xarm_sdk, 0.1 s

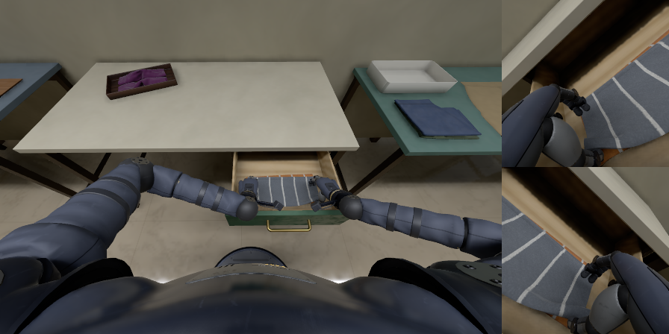R 420 -279 730, 14 2 -99, 98 12 14, 61, tips 15 9 124, 23 85 125, 6 85 125, -10 41 66, -21 39 59. L 418 -9 730, 14 -1 -99, -99 5 -14, 61, tips 15 -9 124, 23 -84 126, 6 -85 125, -10 -40 66, -21 -39 59. Base. Head 0 57. Camera 120 0 1403, 54 0 -84, 0 -100 0
right.set_servo_cartesian([419.8, -279.3, 729.9, 171.8, -0.2, 96.7])
right.set_gripper_position(538)
right.move_thumb(14.7, 8.8, 123.9)
right.move_index(23.4, 84.6, 125.3)
right.move_middle(6.1, 84.6, 125.1)
right.move_ring(-9.8, 40.5, 65.7)
right.move_little(-21.2, 38.8, 59.2)
left.set_servo_cartesian([418.3, -9.0, 729.6, -171.7, -0.1, -93.1])
left.set_gripper_position(539)
left.move_thumb(15.2, -8.6, 123.9)
left.move_index(23.4, -84.4, 125.5)
left.move_middle(6.1, -84.7, 125.4)
left.move_ring(-9.8, -40.0, 65.9)
left.move_little(-21.2, -38.9, 59.2)
base.move(0.0, 0.0, 0.0)
head.move(0.0, 57.3)

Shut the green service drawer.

right.set_servo_cartesian([419.6, -279.5, 731.2, 172.9, 0.2, 96.7])
right.set_gripper_position(655)
right.move_thumb(14.7, 1.9, 123.9)
right.move_index(23.4, 91.4, 125.2)
right.move_middle(6.1, 91.4, 125.1)
right.move_ring(-9.8, 40.6, 65.3)
right.move_little(-21.0, 38.8, 59.3)
left.set_servo_cartesian([418.2, -9.1, 730.9, -172.5, -0.1, -93.1])
left.set_gripper_position(657)
left.move_thumb(15.2, -1.8, 124.9)
left.move_index(23.4, -91.3, 125.5)
left.move_middle(6.1, -91.6, 125.4)
left.move_ring(-9.8, -39.9, 66.4)
left.move_little(-21.0, -38.9, 59.3)
base.move(0.1, 0.0, 0.0)
